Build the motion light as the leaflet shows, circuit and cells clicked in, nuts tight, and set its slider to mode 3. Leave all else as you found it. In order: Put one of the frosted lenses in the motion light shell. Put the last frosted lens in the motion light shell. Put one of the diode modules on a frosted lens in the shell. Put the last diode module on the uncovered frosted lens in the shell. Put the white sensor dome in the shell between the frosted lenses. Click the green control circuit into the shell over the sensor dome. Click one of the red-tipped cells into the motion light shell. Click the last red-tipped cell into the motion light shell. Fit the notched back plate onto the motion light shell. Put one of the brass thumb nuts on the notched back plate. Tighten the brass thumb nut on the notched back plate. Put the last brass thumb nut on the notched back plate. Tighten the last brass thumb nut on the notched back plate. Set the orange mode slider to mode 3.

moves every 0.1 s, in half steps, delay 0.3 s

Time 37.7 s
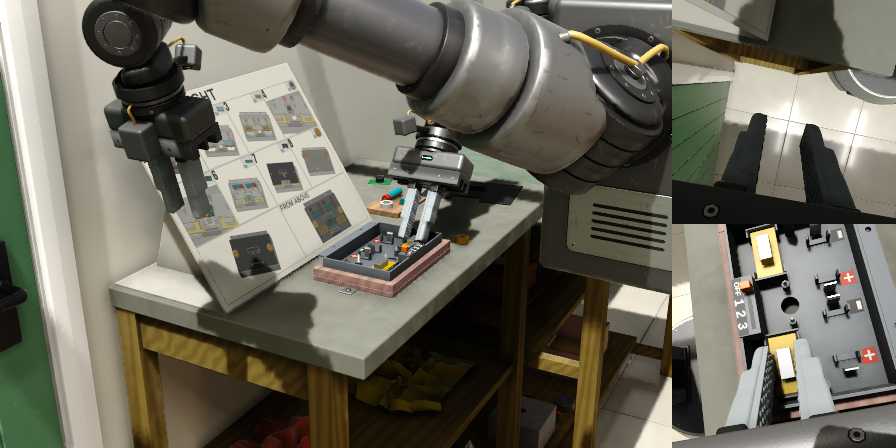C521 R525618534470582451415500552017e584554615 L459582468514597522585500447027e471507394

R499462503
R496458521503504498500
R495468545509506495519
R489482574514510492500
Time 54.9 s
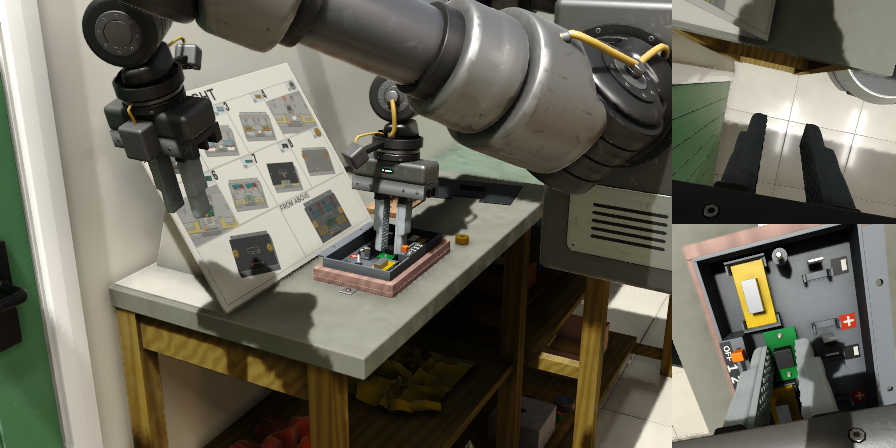C521 R517619526493599488415500552019e550531585 L459581468513597522585500447027e471507394

R503466501
R503456517502500499507
R507462547
R514480578503500498500
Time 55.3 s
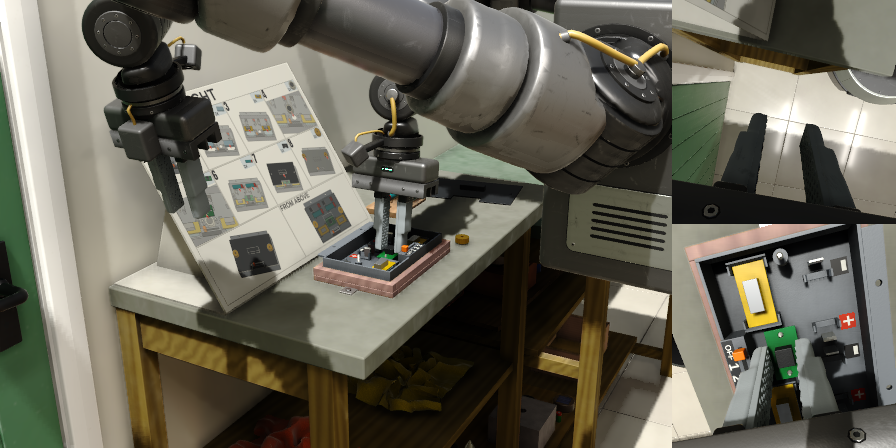C521 R517618526493599488415500552019e550530585 L459582468514597522585500447027e471507394

R519494601505500497500
R521504609507500496500e554490554
R520506611507500496500e558490554
R520504611507500496500
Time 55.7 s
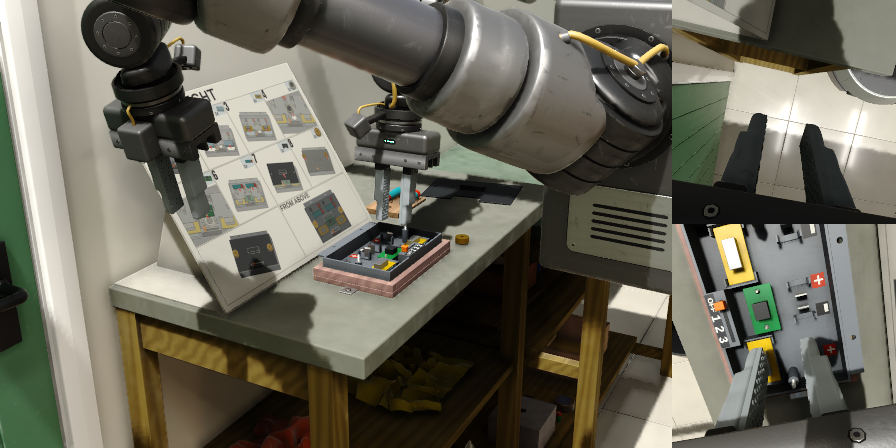C521 R519611537494599490415500552026e556524590 L459582468514597522585500447027e471507394

R520506611505498497500
R521506613505498497500
R520506611507500496500
R519504601507500496500
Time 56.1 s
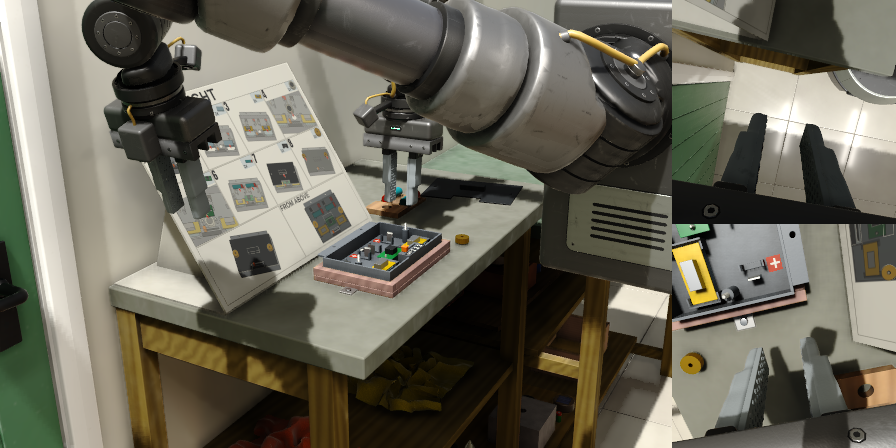C521 R524612561497600495415500552026e568523601 L459582468514597522585500447027e471507394

R516504588505500497500
R512504567503500498500
R508502549503500498500
R504500526
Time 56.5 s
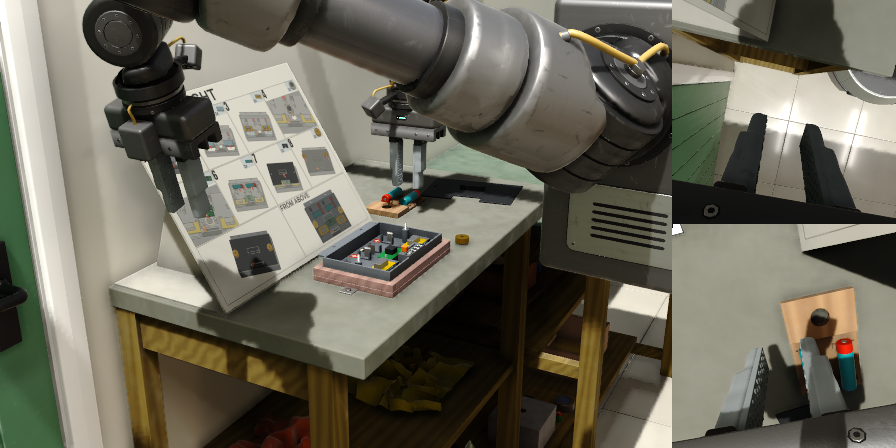C521 R528613583499600498414500551026e579524609 L459581468513597522585500447027e471507394

R501500509
hold
hold
hold
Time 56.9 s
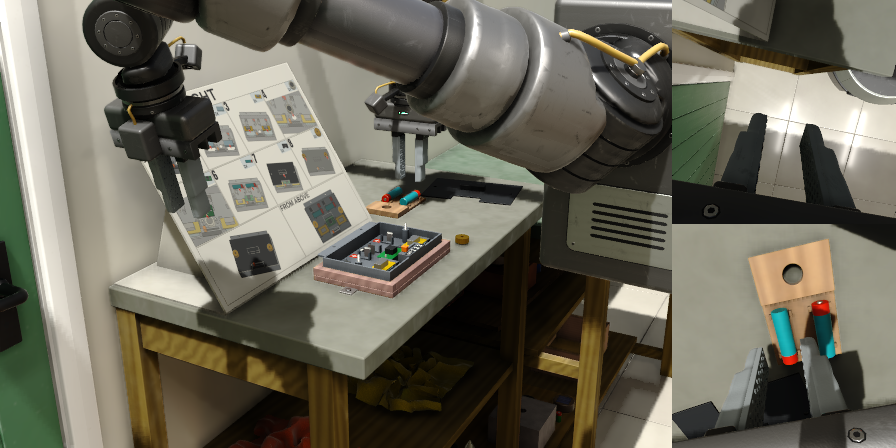C521 R529614592500600499414500551026e583524612 L459581468513597522585500447027e471507394

R501516502500502500500
R501532502
R500536500e494516501
R497532499
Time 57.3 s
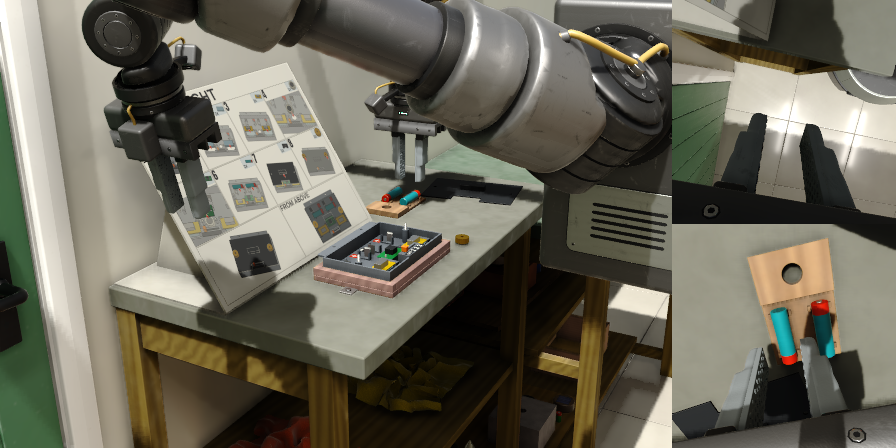C521 R529614592500600500414500552026e583524612 L459582468514597522585500447027e471507394

R498524501
R500520500
R502512499
hold
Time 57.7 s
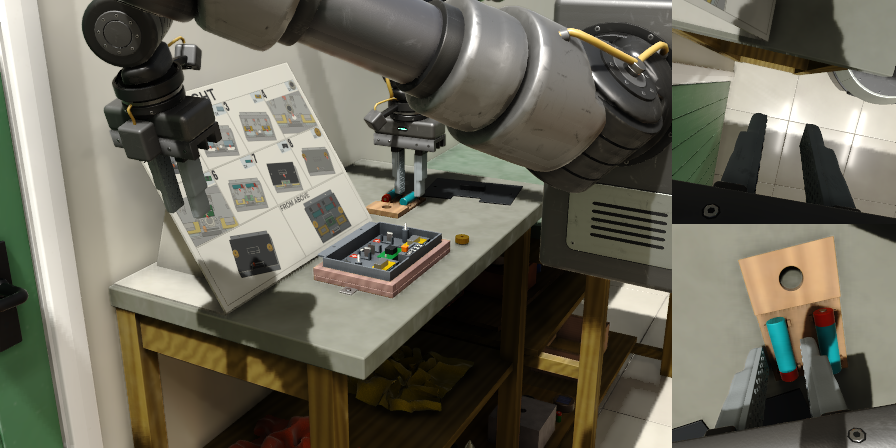C521 R529621592500600500415501552026e581528612 L459582468513597522585500447027e471507394

hold
R500500500500500500480
hold
hold
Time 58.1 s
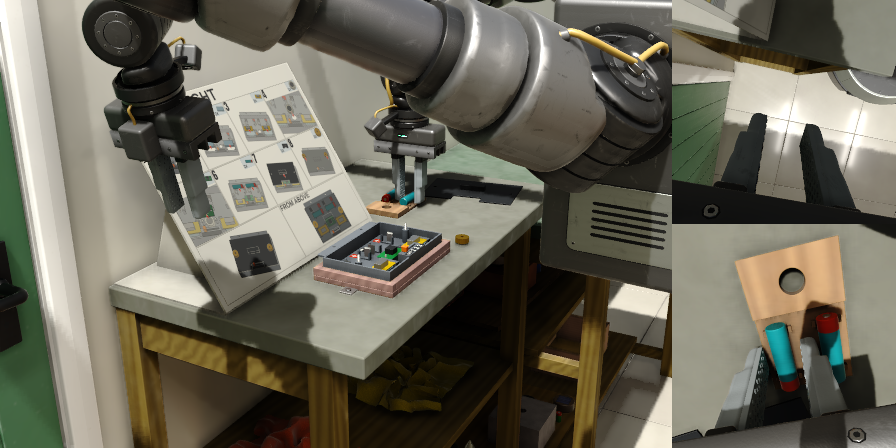C521 R529623592500600500415500552026e581530612 L459582468514597522585500447027e471507394

hold
R500496500
R500476500
R499454494
R492446467
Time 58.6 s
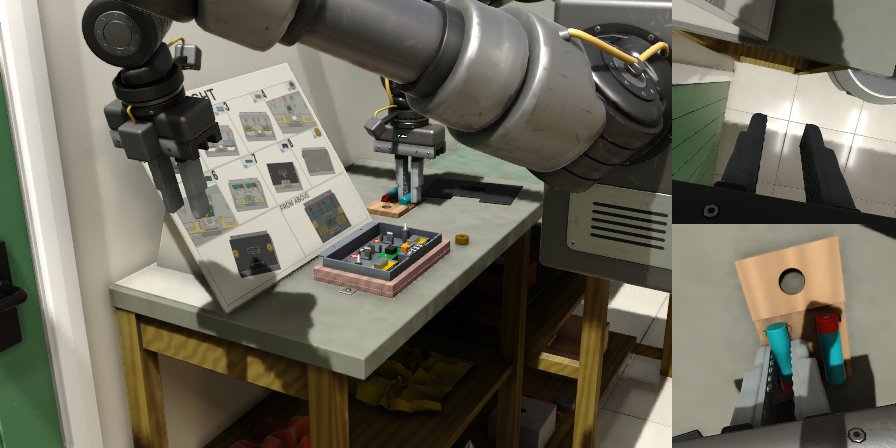C521 R529623592500600500415500552013e581530612 L459582468514597522585500447027e471507394

R483452438e470454469
R477470411e450458455
R470486396e440474450
R470498392500500500500e434492449
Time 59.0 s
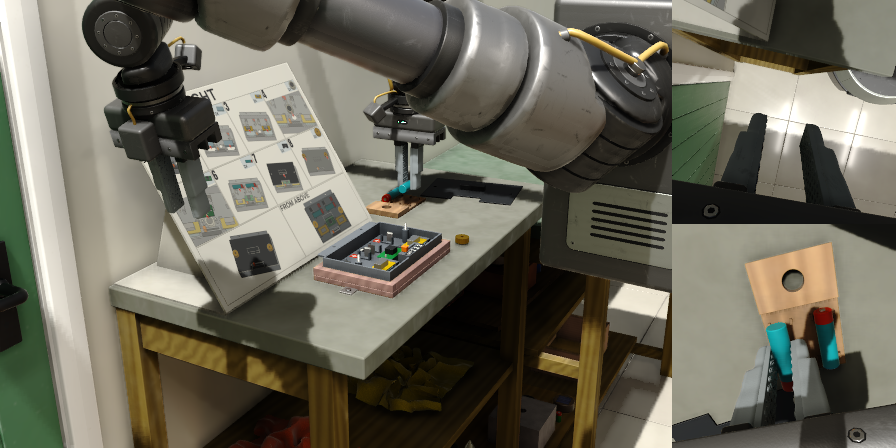C521 R528616590500600500415500552013e581525611 L460581468513597522585500447027e471507394

R472500391e434496444
R472502391
R472500391
R471500398
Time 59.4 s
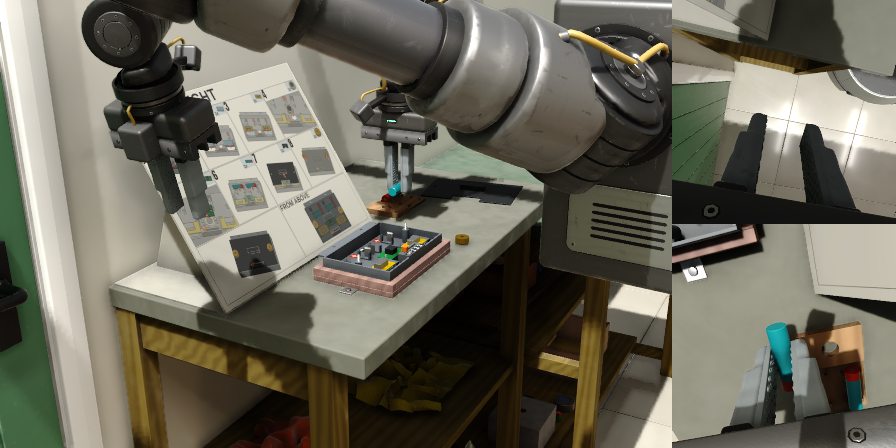C521 R523612569500600500415500552013e569519601 L459582468514597522585500447027e471507394

R477502411
R486512441
R492520467
R496520489
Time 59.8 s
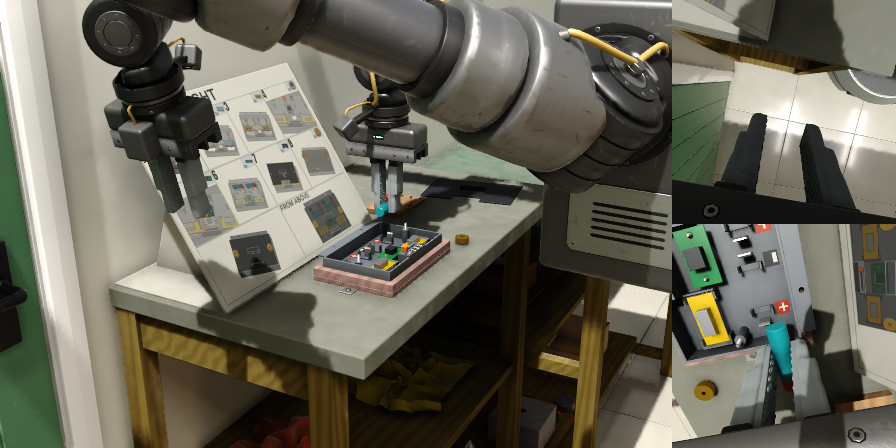C521 R517612547500600500415500552013e555519588 L459582468514597522585500447027e471507394

R499512498
hold
hold
hold
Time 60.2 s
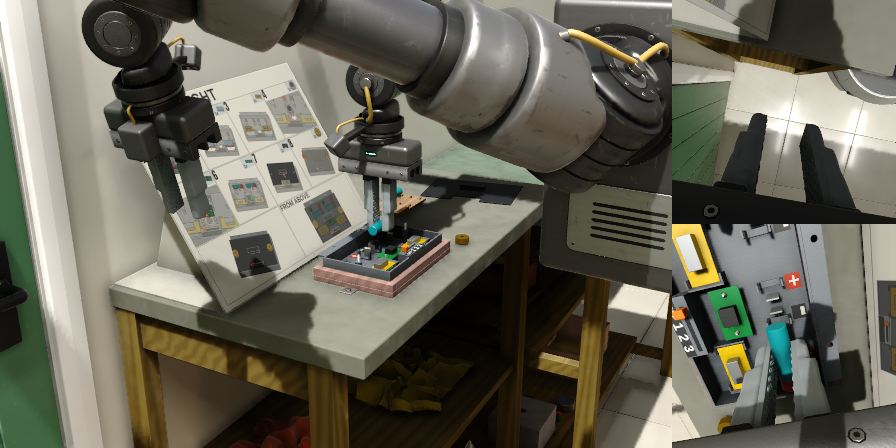C521 R514615538500600500415500552013e550522582 L459582468514597522585500447027e471507394

R500504500
R499510498
R499514498502500499500
R499514498
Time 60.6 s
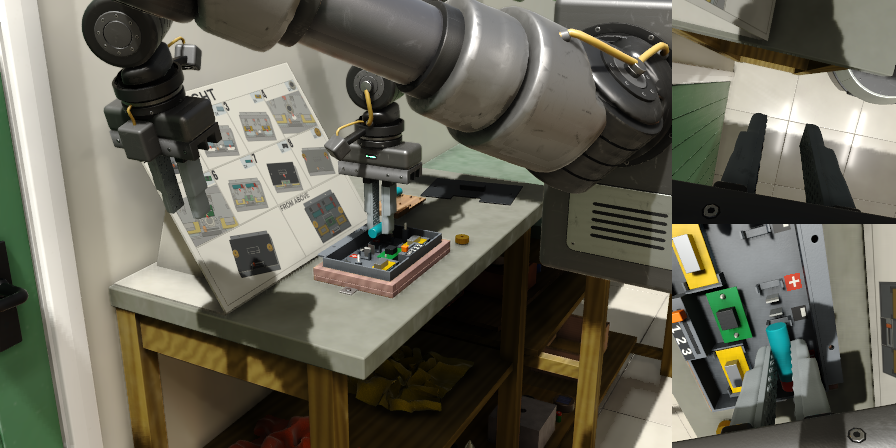C521 R514616538500600500415500552013e550523582 L459582468514597522585500447027e471507394

R500514500
R503512501
R501512502
R500516500
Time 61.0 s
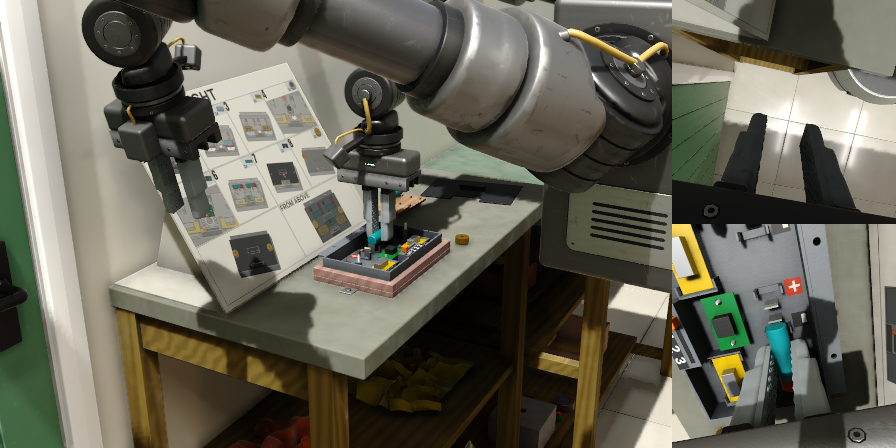C521 R514619538501600501415500552013e549524581 L459582468514597522585500447027e471507394

R501522502
R501528502
R501534502
R501532502
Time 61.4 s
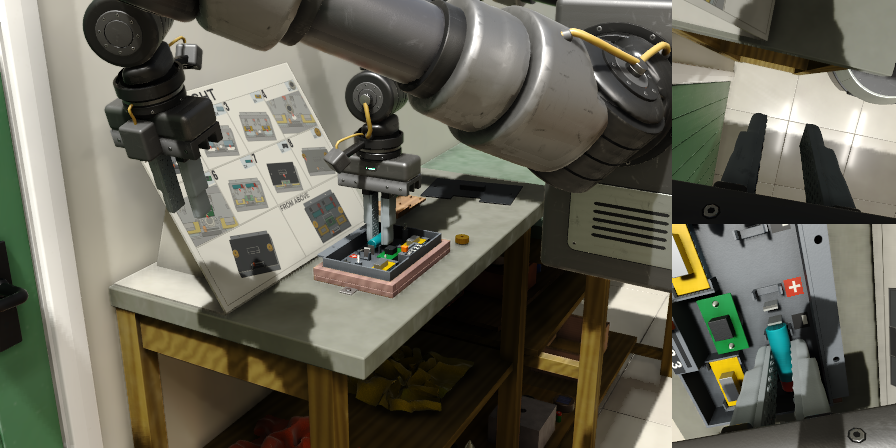C521 R514620538500600501415500552013e548526581 L460581468513597522585501447027e471507394

R501534502
R501532502
R501522502
R501514502
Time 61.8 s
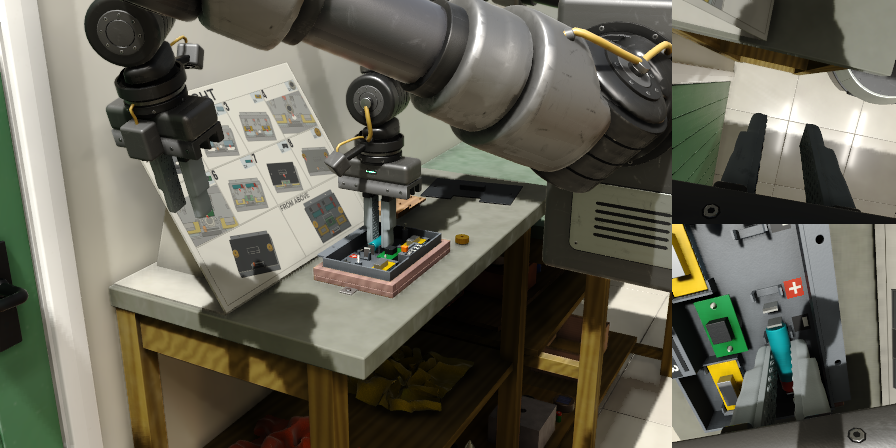C521 R514621538500600501415499552013e548527581 L460581468513597522585501447027e471507394

R501506502
R501502502
hold
hold
